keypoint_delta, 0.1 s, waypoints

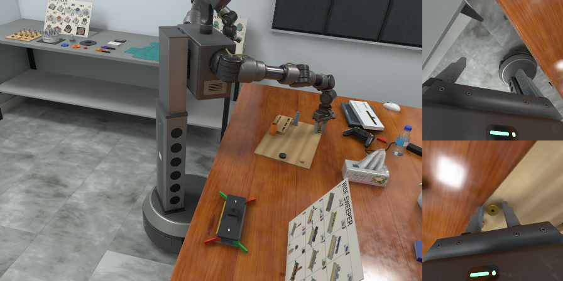R 679 952 1716, 0 100 0, -88 0 -48, 42. L 160 783 2278, 0 100 0, 37 0 -93, 110. Base. Camera 975, 4 53 85, 100 -7 0

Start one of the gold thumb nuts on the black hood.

R499500499467500482535500519 L500500500 B500500501
